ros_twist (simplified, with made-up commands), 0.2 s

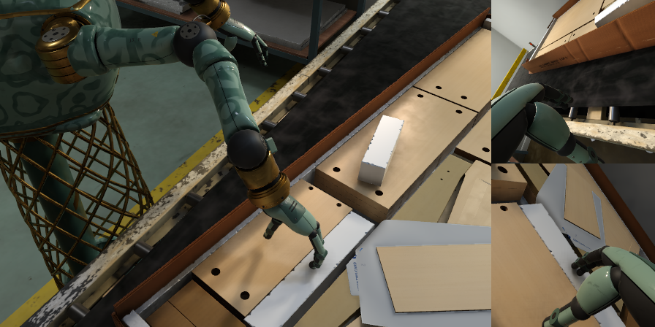R 401 -500 81, -8 6 -99, 74 -66 -10, 75, tips 13 -5 105, 18 84 105, 3 82 106. L 409 -35 154, 0 0 -100, -100 0 0, 81, tips 13 10 103, 18 -89 104, 3 -89 105. Camera 239 -940 688, 14 73 -67, 98 -20 -1

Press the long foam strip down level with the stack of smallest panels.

right_twist: {linear: {x: 0.016, y: 0.017, z: 0.050}, angular: {x: 0.00, y: 0.07, z: 0.18}}
right_gripper: {position: 0.081}
right_thumb: {thumb_x: 0.000, thumb_y: -0.020, thumb_z: -0.005}
right_index: {index_x: 0.000, index_y: 0.020, index_z: -0.005}
right_middle: {middle_x: -0.001, middle_y: 0.030, middle_z: 0.000}
left_twist: {linear: {x: 0.003, y: -0.007, z: -0.001}, angular: {x: 0.00, y: 0.00, z: 0.00}}
left_gripper: {position: 0.081}
left_thumb: {thumb_x: 0.000, thumb_y: 0.000, thumb_z: 0.000}
left_index: {index_x: 0.000, index_y: 0.000, index_z: 0.000}
left_middle: {middle_x: 0.000, middle_y: 0.000, middle_z: 0.000}
